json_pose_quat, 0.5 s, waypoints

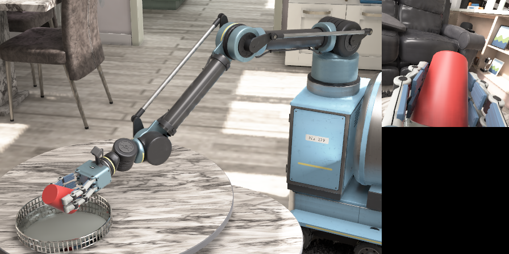R 727 1070 600, 20 97 -12, 98 -20 0, 63. Camera -221 2156 1459, 41 -81 -42, -90 -44 -1
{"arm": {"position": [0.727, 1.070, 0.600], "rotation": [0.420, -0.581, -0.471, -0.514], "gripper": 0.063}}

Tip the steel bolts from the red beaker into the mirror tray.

{"arm": {"position": [0.730, 1.090, 0.632], "rotation": [0.419, -0.582, -0.472, -0.513], "gripper": 0.061}}
